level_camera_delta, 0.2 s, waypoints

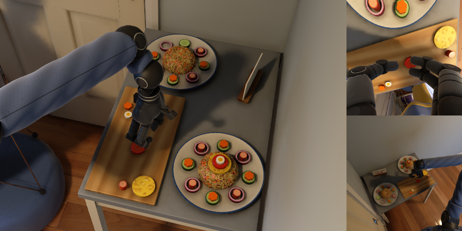R -53 1098 746, -2 100 -2, -55 -3 -83, 24, tips 0 -24 158, 15 22 160, -15 22 160. Base. Camera 1181, 1 80 60, 100 -2 0

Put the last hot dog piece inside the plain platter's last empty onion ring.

R475500454500497499499t500499500i500501500m500500500 B500500500
